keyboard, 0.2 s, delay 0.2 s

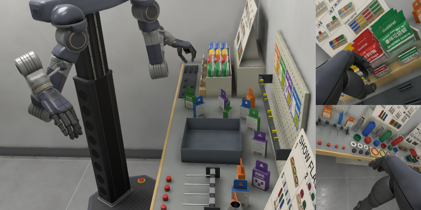R -352 600 994, 0 100 -1, 76 0 -64, 96, tips 15 -12 123, 21 106 124, 4 106 125, -13 107 122, -28 104 102. L 112 754 1893, 28 96 -1, -96 28 7, 23, tips 14 -28 124, 24 -66 126, 6 -66 125, -10 -41 66, -22 -39 60. Base. Camera 1708, -4 48 88, 100 9 0

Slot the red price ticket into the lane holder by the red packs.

L> a21 r12 w3 z14
